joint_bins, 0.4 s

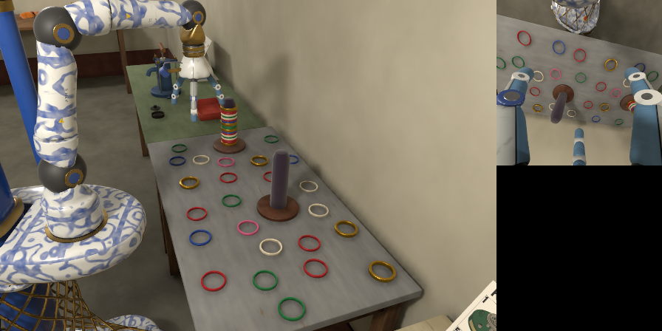R joints -50 6 -16 91 2 84 -56, 380 228 399, 0 0 -100, 0 100 0, 142, tips 0 -82 147, 71 41 147, -71 41 147. Torso joints 557. Base. Camera 498 -827 837, 3 85 -52, 100 -2 2

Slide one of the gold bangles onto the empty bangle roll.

128 129 128 127 128 128 128 255 128 128 128 128 128 128 128 128 128 128 132 133 135
